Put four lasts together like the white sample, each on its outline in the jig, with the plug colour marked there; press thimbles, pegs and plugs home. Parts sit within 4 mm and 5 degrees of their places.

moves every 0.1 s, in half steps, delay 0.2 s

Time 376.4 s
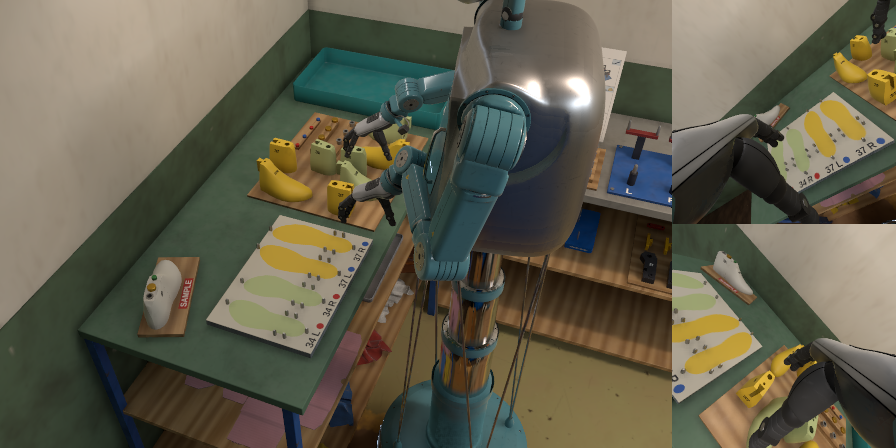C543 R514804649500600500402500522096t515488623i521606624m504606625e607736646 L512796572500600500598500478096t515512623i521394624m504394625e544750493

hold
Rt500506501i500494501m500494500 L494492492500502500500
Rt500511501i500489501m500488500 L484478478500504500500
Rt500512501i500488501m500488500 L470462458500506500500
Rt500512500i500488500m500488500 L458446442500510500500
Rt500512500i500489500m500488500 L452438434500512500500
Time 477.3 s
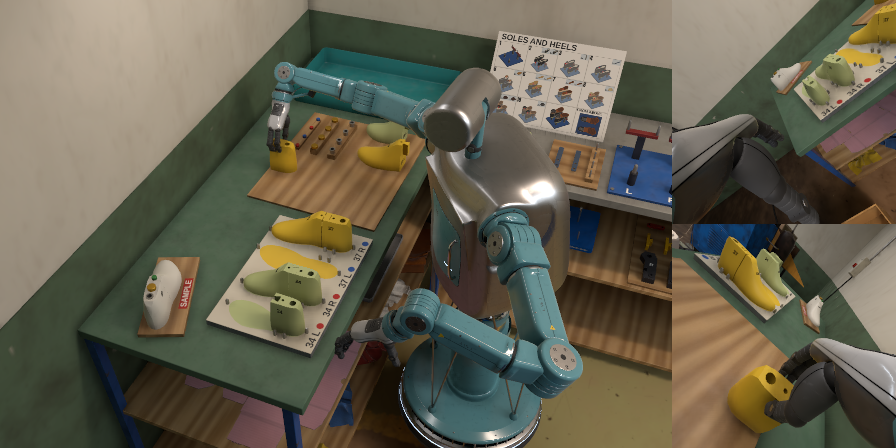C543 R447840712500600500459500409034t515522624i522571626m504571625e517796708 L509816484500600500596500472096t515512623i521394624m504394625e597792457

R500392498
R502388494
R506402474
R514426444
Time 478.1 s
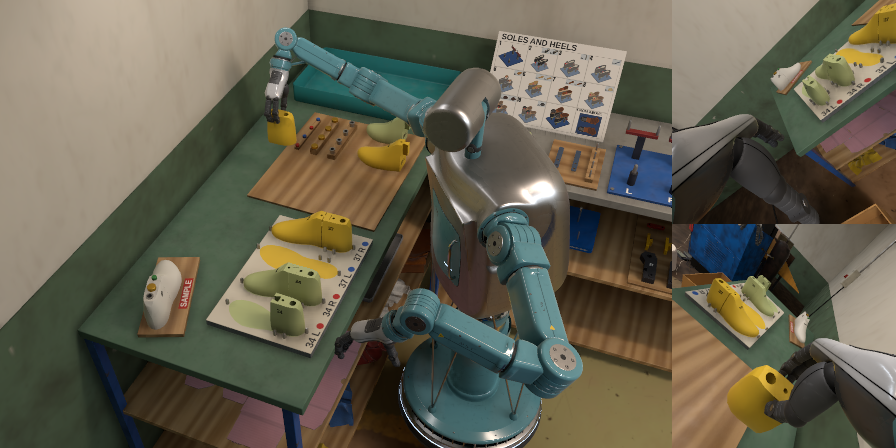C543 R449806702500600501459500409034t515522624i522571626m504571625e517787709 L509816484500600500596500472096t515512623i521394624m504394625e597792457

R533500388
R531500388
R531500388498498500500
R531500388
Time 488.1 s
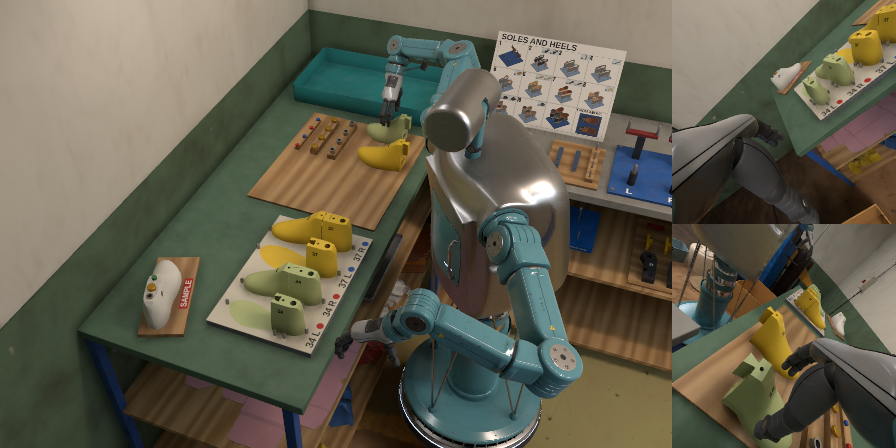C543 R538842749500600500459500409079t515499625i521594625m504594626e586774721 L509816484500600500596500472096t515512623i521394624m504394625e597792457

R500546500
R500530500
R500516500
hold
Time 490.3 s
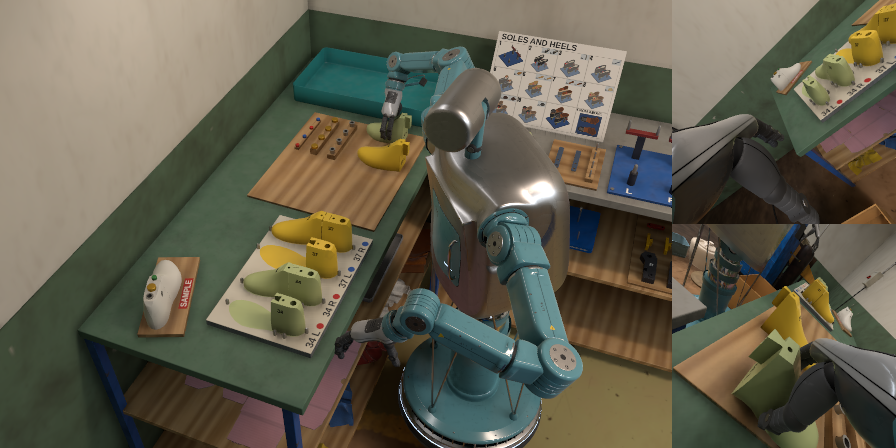C543 R538854749500600500459500409062t515508625i522584625m505586625e583779722 L509816485500600500596500472096t515512623i521394624m504394625e597792457

R500400500
R496390496
R488394488
R466418464e504460492
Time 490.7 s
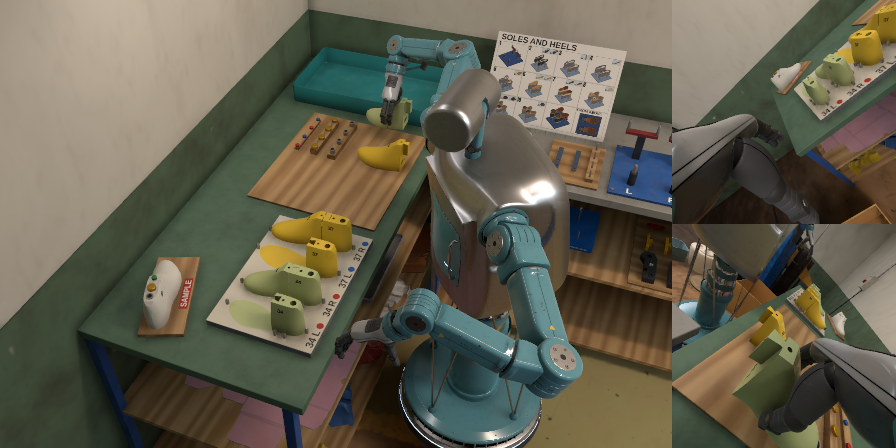C543 R537840749500600501459501409062t515508625i522584625m505586625e586773721 L509816485500600500596500472096t515512623i521394624m504394625e597792457

R442448442e498468494
R424476428e490480498
R420492424t504540491i498473495e484490504
R418498420e478496506
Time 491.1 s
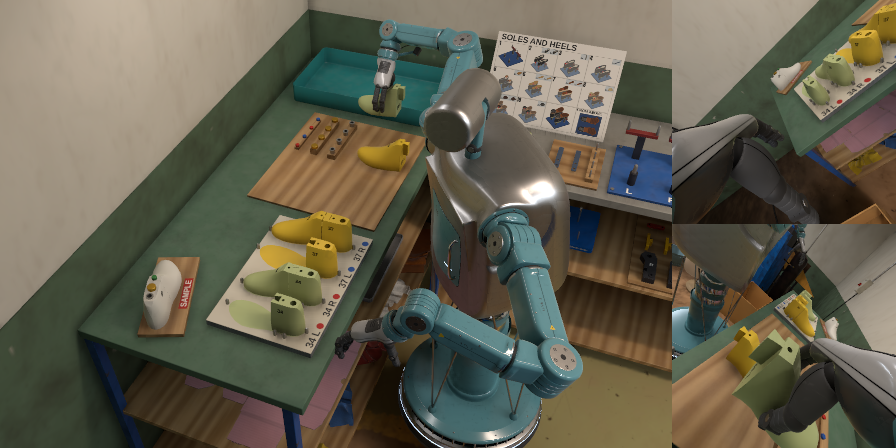C543 R529822740500600501459501409062t515508625i522584625m505586625e587765719 L509816484500600500596500472096t515512623i521394624m504394625e597792457

R418500420e472498508
R418500420
R418498420
R418498420
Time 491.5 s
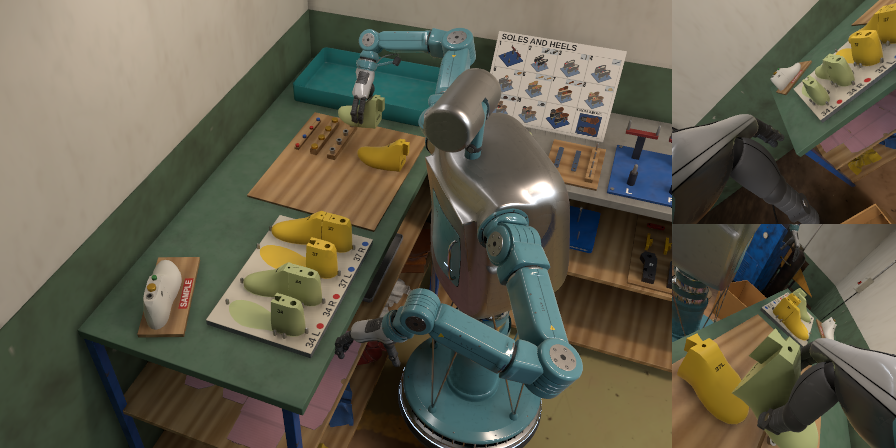C543 R511821723500600501459501409062t516508625i521584625m504586625e582763720 L509816484500600500596500472096t515512623i521394624m504394625e597792457

R418500420
R418500420
R418498420500498502500
R420498418
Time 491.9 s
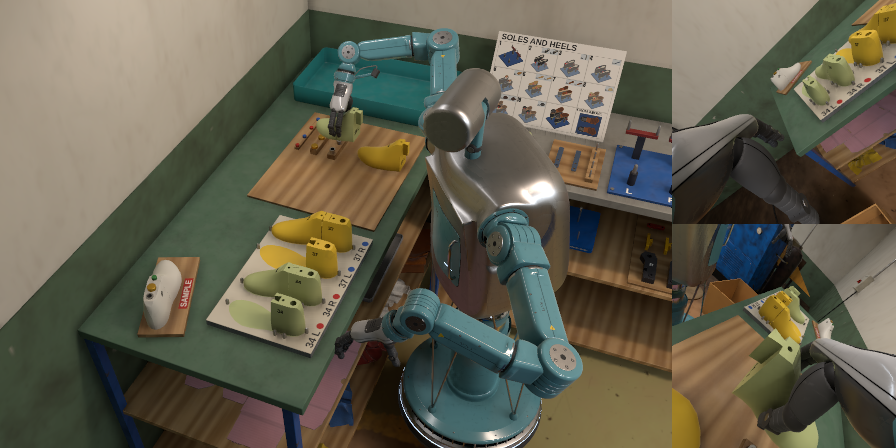C543 R494821706501600501459501409062t516508625i521584625m504586625e572765722 L509816484500600500596500472096t515512623i521394624m504394625e597792457

R424498416
R428498414
R430498410
R434498406
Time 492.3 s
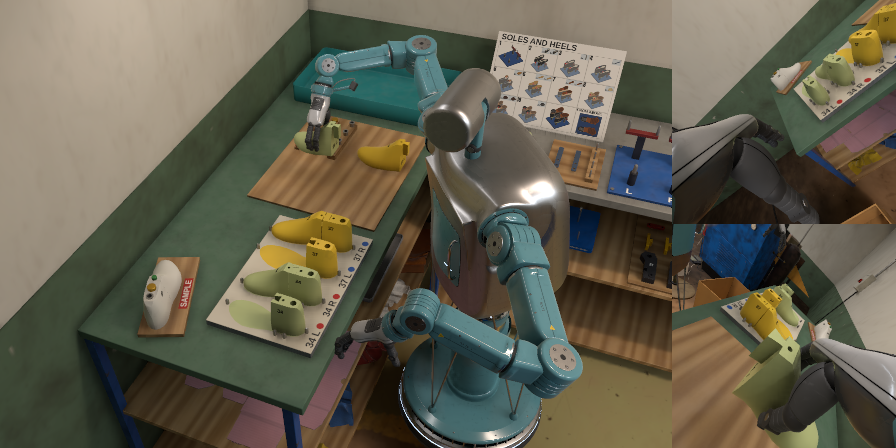C543 R477821689500600501460501408062t516508625i521584625m504586625e556770723 L509816484500600500596500472096t515512623i521394624m504394625e597792457

R438498404
R444498402
R448498400
R452498398500500502500
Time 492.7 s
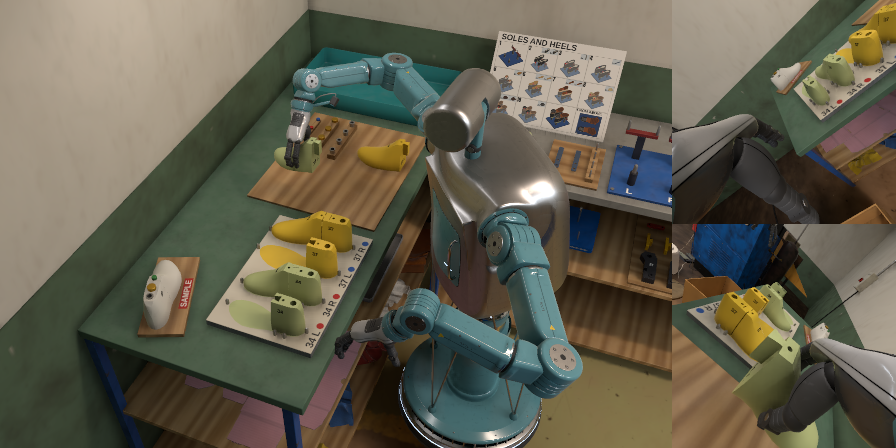C543 R465821671500600501460501408062t516508625i521584625m504586625e537782720 L509816484500600500596500472096t515512623i521394624m504394625e597792457

R456498396
R462498394500500502500t502540491m500485498
R465498392e430518438
R471498390
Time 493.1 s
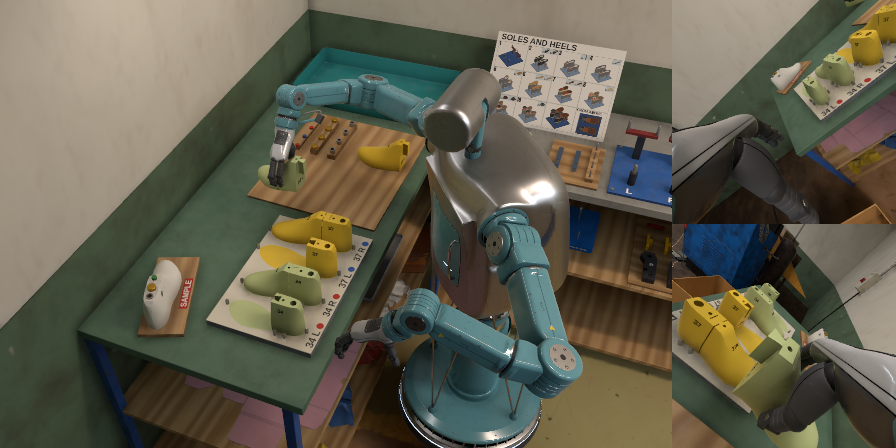C543 R454821647500600501460501408062t516508625i521584625m504586625e519792710 L509816484500600500596500472096t515512623i521394624m504394625e597792457

R475498388500500502500
R481498388
R483498388
R483498388
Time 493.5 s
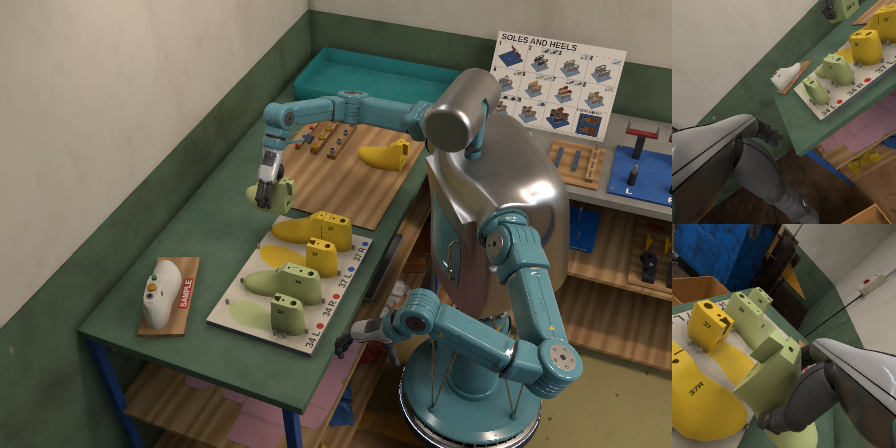C543 R447821623500600501460501408062t516508625i521584625m504586625e504796695 L509816484500600500596500472096t515512623i521394624m504394625e597792457

R483498388
R485498388t501540491
R485500388e470488410
R485500388
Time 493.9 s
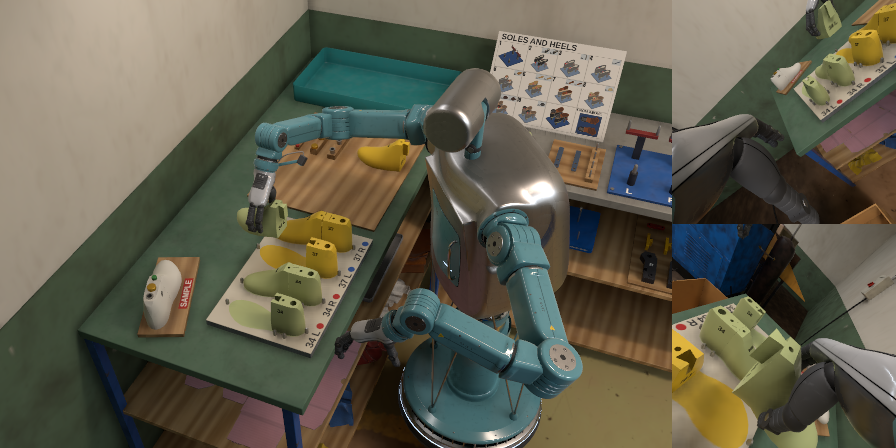C543 R444821599500600501460501408062t516508625i521584625m504586625e494796677 L509816484500600500596500472096t515512623i521394624m504394625e597792457

R485498388
R485498388500500502500
R485500388
R487512392
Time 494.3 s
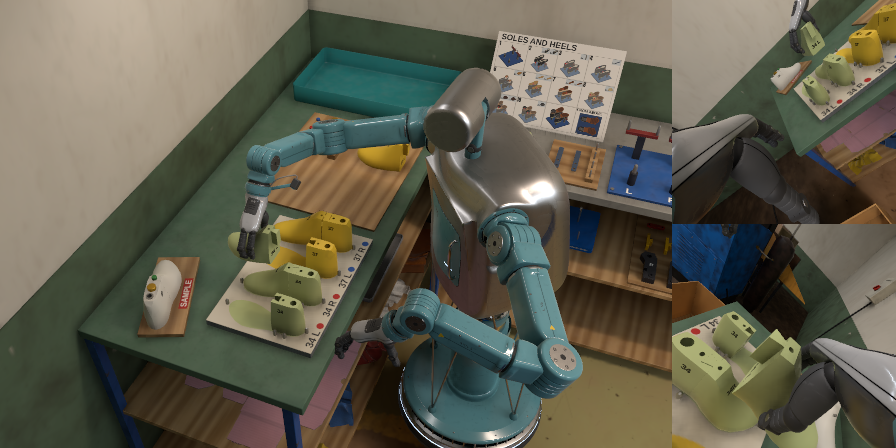C543 R441821578500600502460501408062t515508625i521584625m504586625e488794656 L509816484500600500596500472096t515512623i521394624m504394625e597792457

R490530402
R498554432
R506572462
R506566486
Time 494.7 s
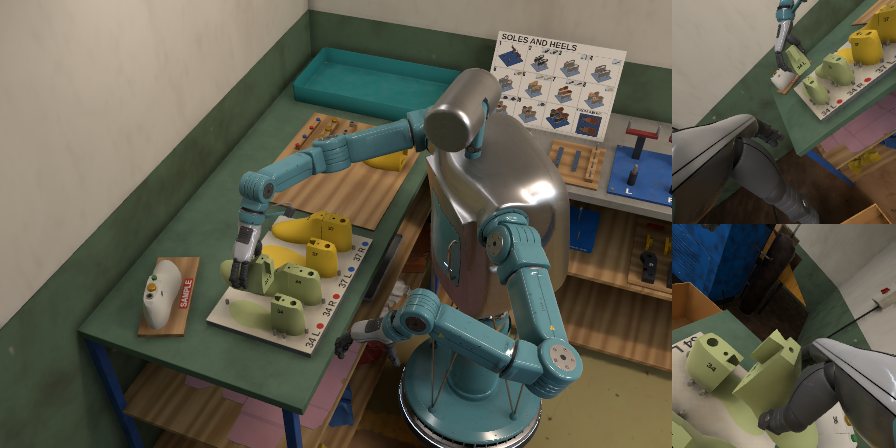C543 R438826553499600502460502408062t515508625i521584625m504586625e489790632 L509816484500600500596500472096t515512623i521394624m504394625e597792457

R506548496
R504524498
hold
hold
